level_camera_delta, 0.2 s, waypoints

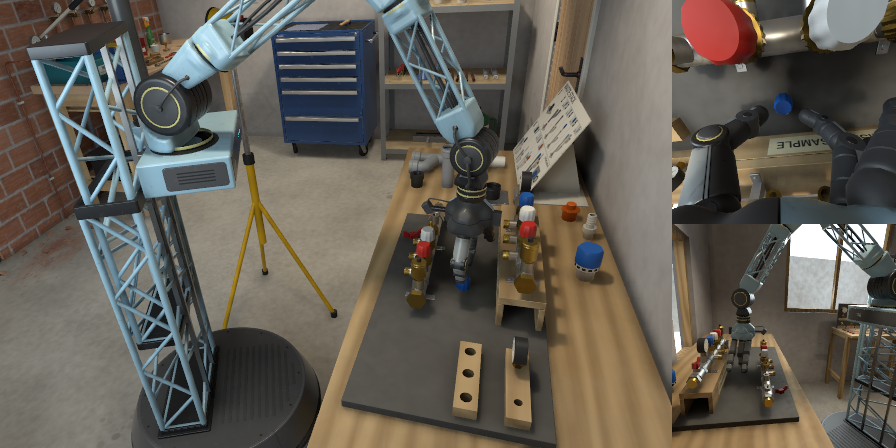R 249 656 898, 0 100 0, 45 0 89, 41, tips 0 -33 176, 30 124 157, 0 31 178, -30 123 159. Base. Camera 733, -3 51 86, 100 7 0

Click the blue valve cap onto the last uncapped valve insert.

R500502500500500499500t500500500i500500501m500500500r500503498 B500500500
